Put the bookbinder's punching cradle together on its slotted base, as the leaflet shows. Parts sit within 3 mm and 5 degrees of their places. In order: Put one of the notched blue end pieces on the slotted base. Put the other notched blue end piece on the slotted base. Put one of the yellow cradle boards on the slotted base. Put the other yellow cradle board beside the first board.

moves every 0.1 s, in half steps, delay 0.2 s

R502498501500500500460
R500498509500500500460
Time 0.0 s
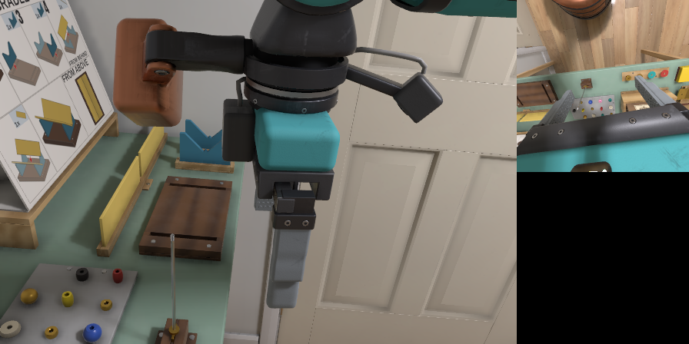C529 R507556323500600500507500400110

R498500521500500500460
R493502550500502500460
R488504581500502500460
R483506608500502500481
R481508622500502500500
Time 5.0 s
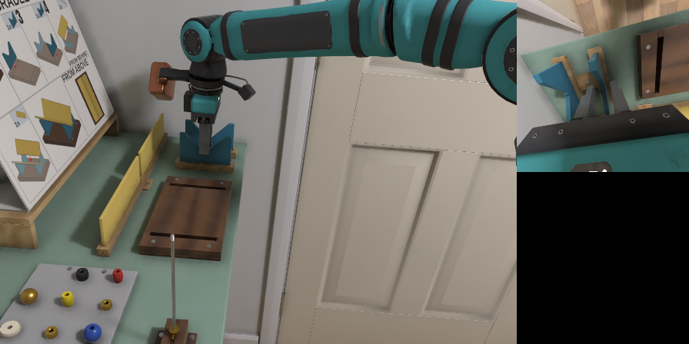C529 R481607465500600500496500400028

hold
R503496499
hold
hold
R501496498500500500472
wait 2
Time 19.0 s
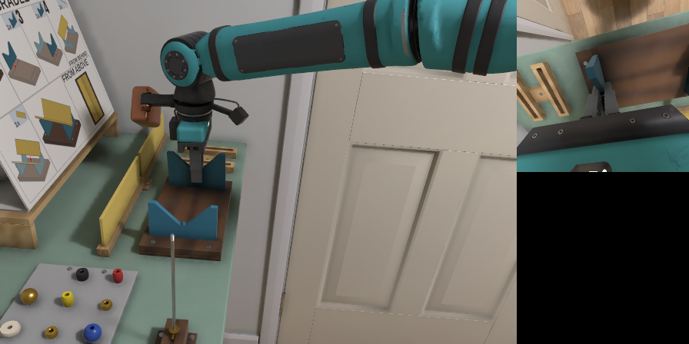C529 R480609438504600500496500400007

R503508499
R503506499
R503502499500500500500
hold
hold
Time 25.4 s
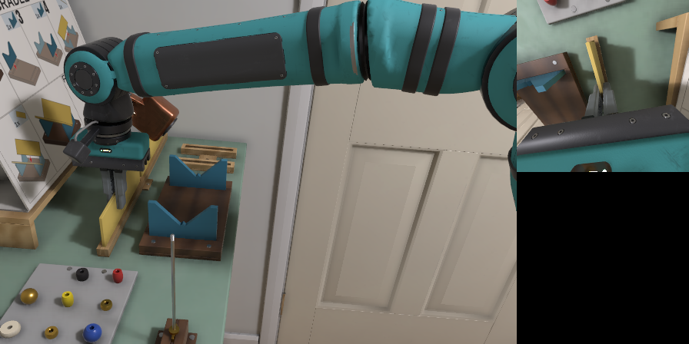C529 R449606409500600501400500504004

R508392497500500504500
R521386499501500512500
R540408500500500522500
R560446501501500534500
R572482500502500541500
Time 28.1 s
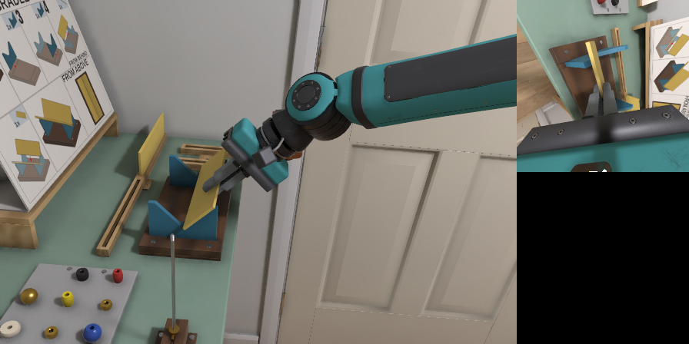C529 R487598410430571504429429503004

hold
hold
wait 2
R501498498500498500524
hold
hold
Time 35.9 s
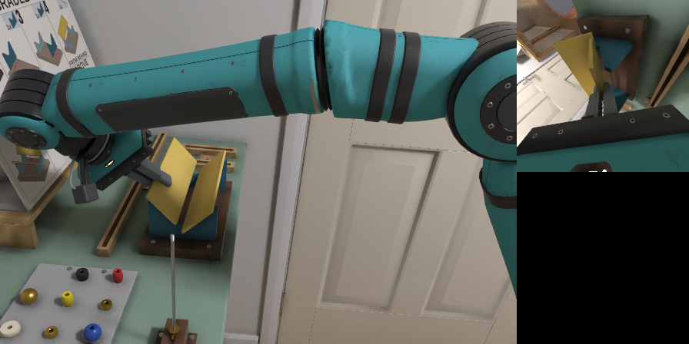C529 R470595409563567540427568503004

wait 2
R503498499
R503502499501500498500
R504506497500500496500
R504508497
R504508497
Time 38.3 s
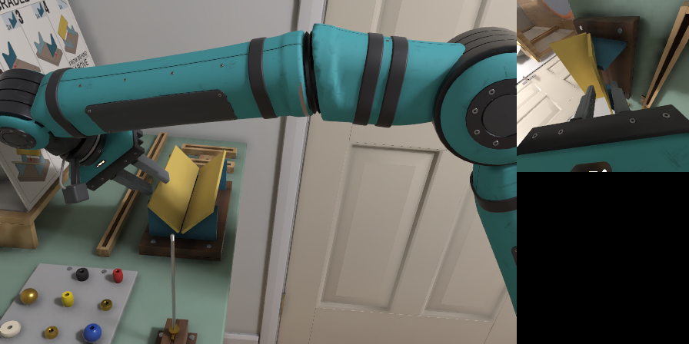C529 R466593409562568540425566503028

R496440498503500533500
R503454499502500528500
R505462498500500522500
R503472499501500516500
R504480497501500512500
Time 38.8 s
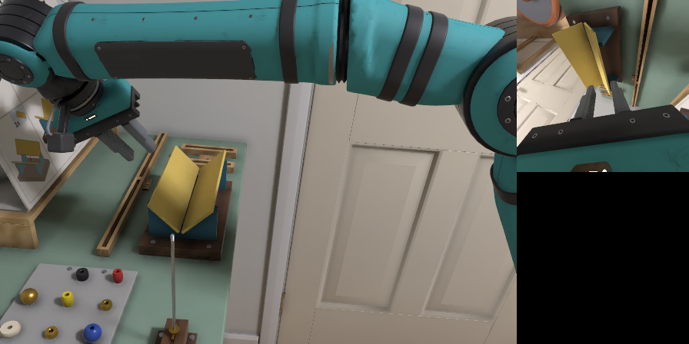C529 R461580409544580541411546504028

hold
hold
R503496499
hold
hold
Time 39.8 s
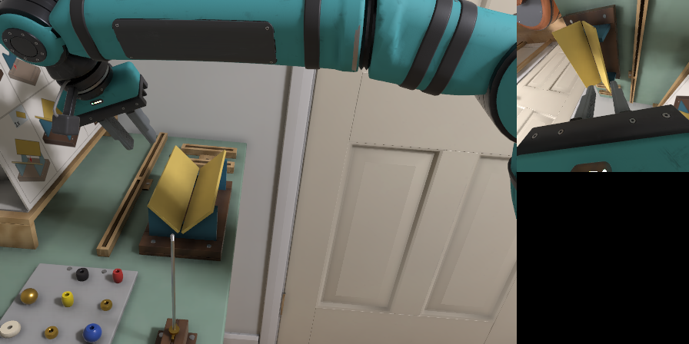C529 R461576409537584540408539504028

hold
hold
hold
hold
hold
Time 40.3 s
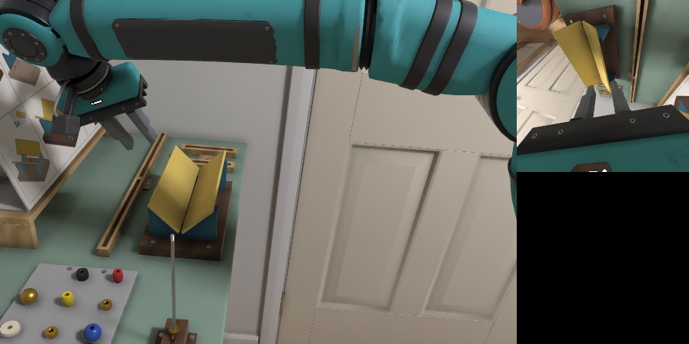C529 R461576409537584540408539504028

done
